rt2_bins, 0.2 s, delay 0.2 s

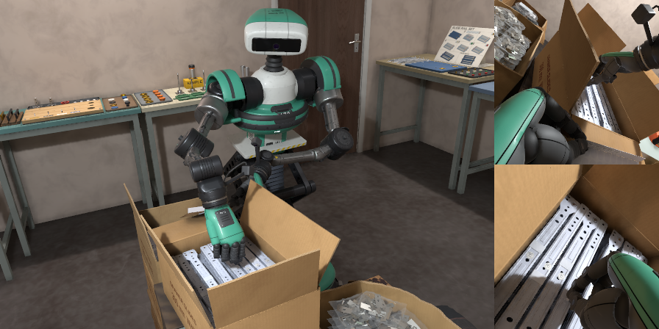R 640 -454 899, -24 0 -97, 97 7 -24, 0, tips 18 56 118, 21 62 126, 6 44 74, -10 40 65, -21 39 60. L 447 -361 923, 15 -97 -21, -98 -18 11, 0, tips 15 -43 124, 17 -52 126, 7 -45 63, -10 -43 56, -22 -42 51. Base. Camera 1391 -742 1483, -83 38 -40, 44 90 -5

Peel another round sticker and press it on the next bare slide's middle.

0 128 128 128 128 128 128 255 128 129 127 128 128 128 128 128 128 128 128 128 128 128 128 128 128 128 128 128 128 255 128 128 128 128 128 128 128 128 128 128 128 128 128 128 128 128 128 128
